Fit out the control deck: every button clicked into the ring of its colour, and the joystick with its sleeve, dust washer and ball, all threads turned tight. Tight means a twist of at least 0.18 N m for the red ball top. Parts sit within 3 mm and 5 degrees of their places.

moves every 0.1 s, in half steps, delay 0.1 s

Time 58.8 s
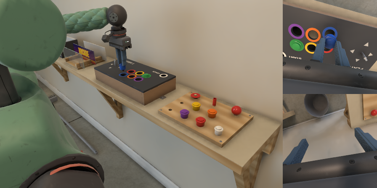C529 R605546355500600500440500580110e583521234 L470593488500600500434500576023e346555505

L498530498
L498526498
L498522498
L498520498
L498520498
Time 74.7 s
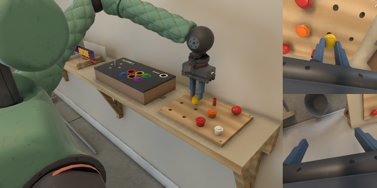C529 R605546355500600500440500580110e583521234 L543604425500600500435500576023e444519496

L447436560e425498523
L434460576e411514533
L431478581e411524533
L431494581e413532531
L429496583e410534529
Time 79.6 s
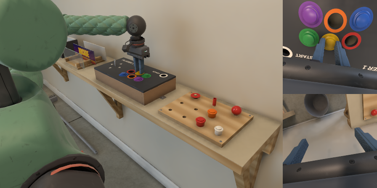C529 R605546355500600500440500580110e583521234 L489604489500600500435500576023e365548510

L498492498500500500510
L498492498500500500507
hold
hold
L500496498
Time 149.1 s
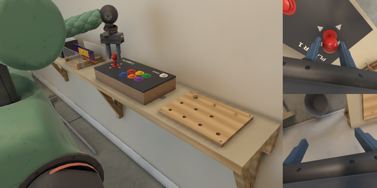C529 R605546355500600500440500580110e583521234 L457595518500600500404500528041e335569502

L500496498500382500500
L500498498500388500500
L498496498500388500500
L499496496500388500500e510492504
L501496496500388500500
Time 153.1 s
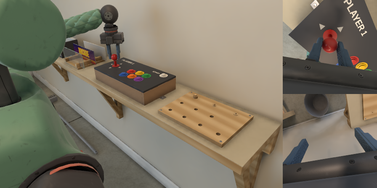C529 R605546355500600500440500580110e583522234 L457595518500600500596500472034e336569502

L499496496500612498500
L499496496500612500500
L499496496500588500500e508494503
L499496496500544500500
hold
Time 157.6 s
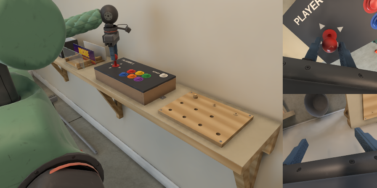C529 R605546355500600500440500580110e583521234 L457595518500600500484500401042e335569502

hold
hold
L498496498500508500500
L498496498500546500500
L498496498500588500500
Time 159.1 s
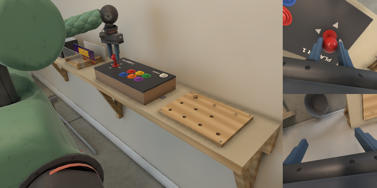C529 R604546355500600500440500580110e583521234 L457595518500600500423500564033e335569502

L500498498500614500500
L500498498500612500500e510492504
L501498496500612500500
L501498496500616500500
L501498496500614500500
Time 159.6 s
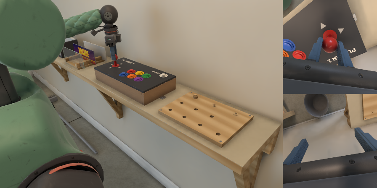C529 R605546355500600500440500580110e583521234 L457595518500600500517500599033e335569502

L501498496500614500500e510494504
L501498496498612500500
L501498496498614500500
L501498496500612500500
L501498496500612500500e510492504
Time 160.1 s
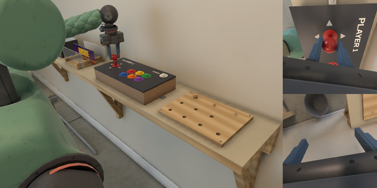C529 R605546355500600500440500580110e583521234 L457595518500600500594500535033e335570502

L501498496500614500500
L501498496500616500500
L499498496500612500500
L499498496498612500500e508494503
L499498496498612500500
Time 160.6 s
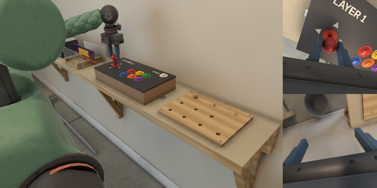C529 R605546355500600500440500580110e583521234 L457595518500600500577500436033e336570502

L499498496500606498500
L499498496500568498500
L499498496500526500500
hold
hold
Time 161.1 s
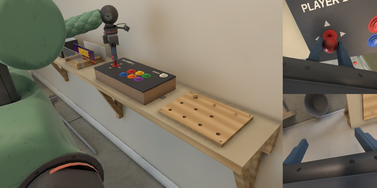C529 R605546355500600500440500580110e583521234 L457595518500600500525500403033e335570502

L499498496500498500509
hold
hold
hold
L500494498500492500500
L500494498500454500500
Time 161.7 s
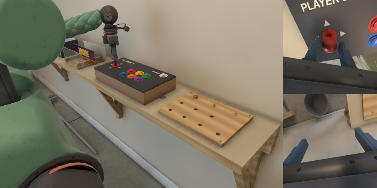C529 R604546355500600500440500580110e583521234 L457596518500600500527500404042e335570502

L500496498500412500500e510492504
L498498498500390500500
L498496498500388500500
L499496496500388500500e508488501
L501496496500388500500
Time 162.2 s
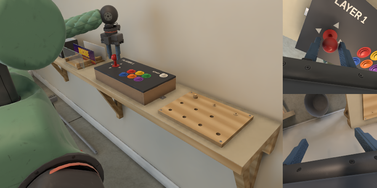C529 R605546355500600500440500580110e583521234 L457596518500600500590500456042e335570502

L501494496500382500500
L500496498500384500500
L498498498500386500500
L498496498500388500500
L500496498500388502500
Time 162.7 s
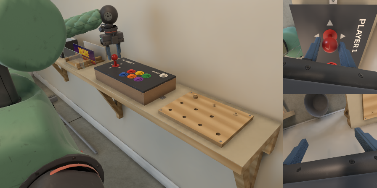C529 R605546355500600500440500580110e583522234 L457596518501600500583500556042e335570502

L500496498500388502500e510486504
L501496496500386500500
L499494496502388500500
L498498498500388500500
L500496498500386500500
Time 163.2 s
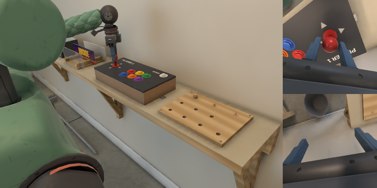C529 R605546355500600500440500580110e583521234 L457595518500600500495500600042e335569502

L500498498500386500500
L499496496500386500500e510492504
L499496496500388500500
L498496498500388500500
L500498498500386500500
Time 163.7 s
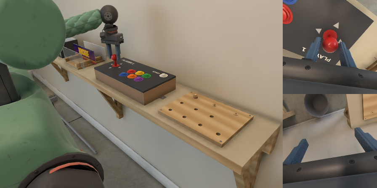C529 R605546355500600500440500580110e583521234 L457595518500600500410500545042e335569502

L500496498500388500500e508486501
L500496498500388500500
L498492498502380500500
L499494496502380500500
L499498496500384500500
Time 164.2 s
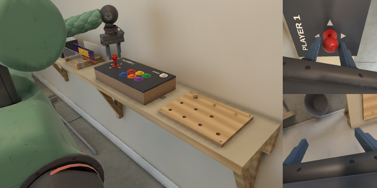C529 R605546355500600500440500580110e583522234 L457595518500600501416500445042e335568502

L498498498500388500500
L498496498500394500500
L501496496500434500500
L501496496500476500500
hold
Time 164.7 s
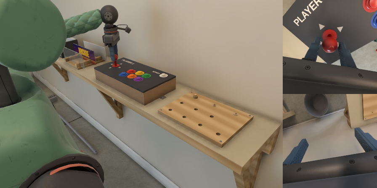C529 R605546355500600500440500580110e583522234 L457595518500600500483500401042e335569502

L498496498
L498496498500500500489
hold
hold
hold
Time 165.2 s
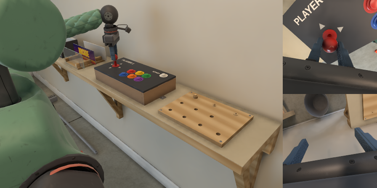C529 R605546355500600500440500580110e583522234 L457595518500600500484500401033e335569502

L501496496500508500500e506490503
L501496496500548500500e506490503
L501496496500590500500
L500496498500608500500
L500496498500612500500
L500496498500614498500e506490501
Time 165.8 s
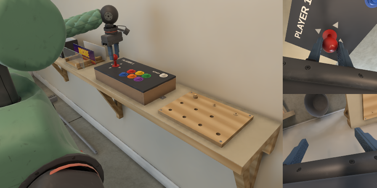C529 R605546355500600500440500580110e583522234 L457595518499600500435500424033e335569502

L501496496500614498500
L501496496500612500500
L500496498500612500500
L500496498500612500500
L500496498500614500500
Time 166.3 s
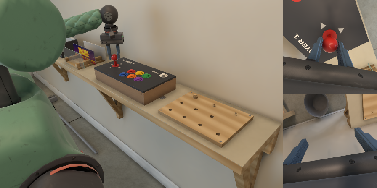C529 R604546355500600500440500580110e583522234 L457595518500600500402500518033e335569502

L500496498500614500500e506492503
L501498496500616500500
L501498496500612500500
L501498496500612500500
L501498496498614500500
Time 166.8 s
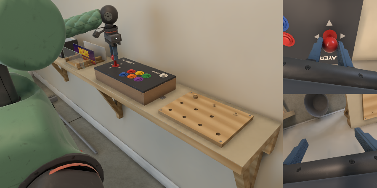C529 R604546355500600500440500580110e583521234 L457595518500600500466500594033e335569502

L501498496498612500500e508494503
L501498496500612498500
L501498496500612498500
L501498496500610500500
L501498496500612500500e508492503
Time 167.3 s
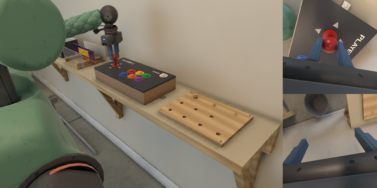C529 R605546355500600500440500580110e583521234 L457596518500600500564500576033e335570502

L501498496500614500500
L501498496500616500500
L501498496500616500500
L501498496500612500500
L501498496498612500500e508494503
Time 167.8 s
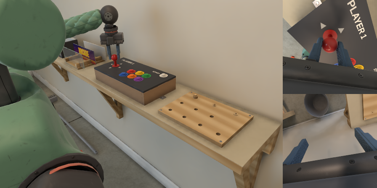C529 R605546355500600500440500580110e583521234 L457596518500600500598500482033e335570502

L501498496498614500500
L501498496500612500500
L501498496500604498500
L501498496500568498500
hold
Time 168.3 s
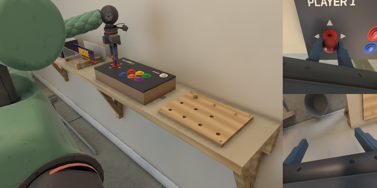C529 R605546355500600500440500580110e583521234 L457596518500600500537500407033e336570502

L501498496500504500500
hold
L501496496500498500509
hold
hold
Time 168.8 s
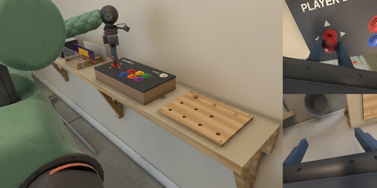C529 R605546355500600500440500580110e583521234 L457596518500600500526500403036e336570502

L498496498
L498498498500492500500
L498498498500456500500e506488501
L498496498500416500500
L500494498500394500500
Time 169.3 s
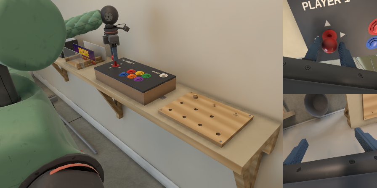C529 R604546355500600500440500580110e583522234 L457596518500600500537500407042e335570502

L501496496500392500500
L499496496500392500500
L498496498500394500500
L500496498500394500500e508490503
L500498498500394500500
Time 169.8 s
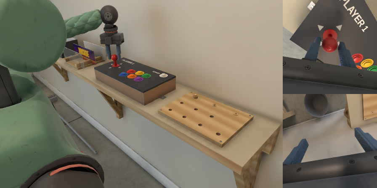C529 R605546355500600500440500580110e583522234 L457596518500600499598500480042e335570502

L501496496502390500500
L499498496500390502500
L498496498500394500500
L498496498500396500500e508488501
L500496498500394500500
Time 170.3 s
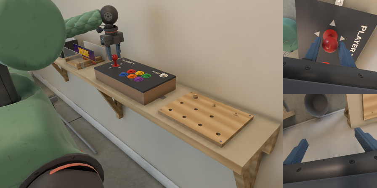C529 R605546355500600500440500580110e583521234 L457596518500600500571500571042e335570502

L500494498500390500500
L498496498500392500500
L498496498500392500500
L501498496500394500500
L501496496500394502500
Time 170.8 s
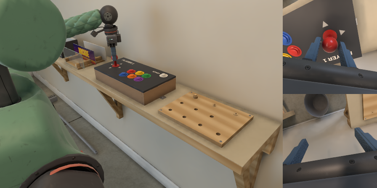C529 R605546355500600500440500580110e583522234 L457596518501600500480500598042e335570502

L499496496500394502500e510488504
L498496498500394500500
L498496498502392500500
L498498498500392500500
L500496498500394500500
